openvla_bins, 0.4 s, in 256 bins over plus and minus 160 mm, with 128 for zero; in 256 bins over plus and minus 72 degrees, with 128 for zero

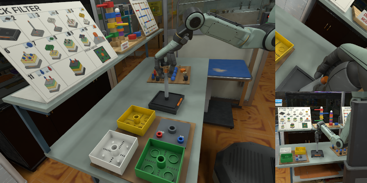R 141 -84 732, 18 87 46, -87 -8 49, 11, tips 20 42 148, 31 71 149, 8 72 150, -13 48 77. Base. Camera 494, -12 -86 -50

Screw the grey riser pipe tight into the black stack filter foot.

128 129 129 130 146 138 0 129 130 127 128 128 128 128 127 128 128 128 125 128 128 128
